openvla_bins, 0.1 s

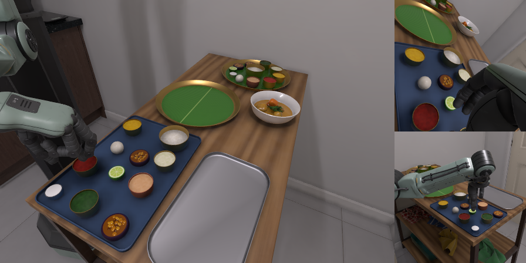R -280 48 453, -3 76 65, 95 -19 26, 39, tips 19 27 149, 30 85 150, 8 85 150, -13 48 80. Base. Camera 456, 4 -76 -65

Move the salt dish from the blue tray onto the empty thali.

115 138 125 128 128 127 88 128 128 128 128 128 128 128 128 128 128 128 128 128 128 128
